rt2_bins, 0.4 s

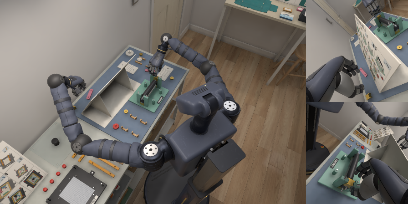R 580 -135 161, -2 3 -100, -43 90 3, 34, tips 15 23 124, 21 72 126, 4 71 125, -12 72 122, -28 75 109. L 615 363 240, 7 5 -100, -55 83 0, 34, tips 15 -23 125, 21 -72 126, 4 -71 125, -12 -72 122, -28 -74 110. Base. Camera -204 425 1194, 47 -33 -82, -52 -85 4

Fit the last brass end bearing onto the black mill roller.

0 119 110 164 126 127 75 164 128 128 128 128 128 128 128 128 128 128 128 128 128 128 128 158 156 66 131 121 132 165 128 128 128 128 128 128 128 128 128 128 128 128 128 128 128 128 128 128
